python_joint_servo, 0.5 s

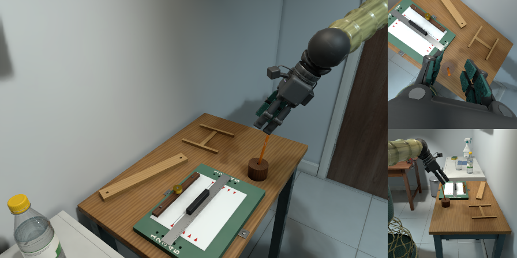R joints 129 37 80 127 -85 -69 -114, 595 17 982, 46 22 -86, 42 -91 -1, 50. Torso joints 397. Base. Camera 308 639 1375, 56 -63 -53, -77 -64 -4
arm.servo_j([2.252, 0.648, 1.389, 2.208, -1.480, -1.208, -1.982])
arm.gripper.move(0.050)
torso.move(0.397)
base.move(0.000, 0.000, 0.000)

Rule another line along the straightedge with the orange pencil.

arm.servo_j([2.243, 0.663, 1.367, 2.273, -1.598, -1.175, -1.906])
arm.gripper.move(0.038)
